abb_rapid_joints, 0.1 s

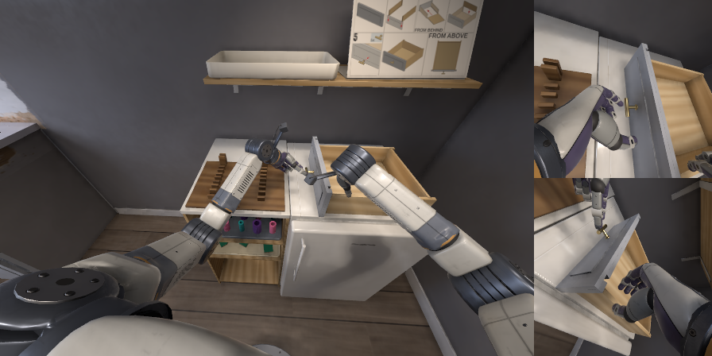R joints 63 17 -63 96 22 -97 31, 619 -59 133, 14 -40 -91, 95 32 0, 29, tips 15 25 125, 21 69 126, 4 69 125, -13 69 122, -27 71 109. L joints 38 13 -13 84 39 -74 67, 692 108 106, 11 -83 -54, -84 -37 39, 45, tips 15 -6 124, 15 -88 126, 6 -43 74, -10 -40 66, -22 -39 60. Torso joints 707. Base. Head 22 43. Camera 127 31 574, 68 27 -68, 37 -93 0
T_ROB_R: MoveAbsJ [63.3,16.6,-63.0,95.7,21.8,-96.8,31.0], vmax, fine, tool0;
T_ROB_R: g_MoveTo 28.9;
T_ROB_R: Set_thumb [15.4,24.7,124.8];
T_ROB_R: Set_index [20.9,68.5,125.7];
T_ROB_R: Set_middle [3.6,68.6,125.5];
T_ROB_R: Set_ring [-12.7,69.2,121.5];
T_ROB_R: Set_little [-27.4,71.0,109.2];
T_ROB_L: MoveAbsJ [38.1,12.9,-13.3,83.7,38.9,-73.8,67.3], vmax, fine, tool0;
T_ROB_L: g_MoveTo 44.9;
T_ROB_L: Set_thumb [14.5,-5.6,124.4];
T_ROB_L: Set_index [14.8,-87.7,125.5];
T_ROB_L: Set_middle [6.0,-43.4,74.1];
T_ROB_L: Set_ring [-10.1,-40.4,66.0];
T_ROB_L: Set_little [-21.6,-39.1,59.8];
Set_torso [707.0];
Set_base [0.0,0.0,0.0];
Set_head [21.9,42.9];

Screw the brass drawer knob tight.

T_ROB_R: g_MoveTo 28.7;
T_ROB_R: Set_thumb [15.5,24.6,124.8];
T_ROB_R: Set_ring [-11.9,68.8,121.5];
T_ROB_R: Set_little [-27.4,71.1,109.2];
T_ROB_L: MoveAbsJ [35.2,11.9,-9.1,85.1,42.9,-73.5,70.3], vmax, fine, tool0;
T_ROB_L: g_MoveTo 44.7;
T_ROB_L: Set_thumb [14.6,-5.0,124.3];
T_ROB_L: Set_index [14.8,-87.5,125.5];
T_ROB_L: Set_middle [6.0,-43.4,73.8];
T_ROB_L: Set_ring [-10.2,-40.0,65.5];
T_ROB_L: Set_little [-21.1,-39.1,59.1];
Set_base [0.1,-0.3,0.0];
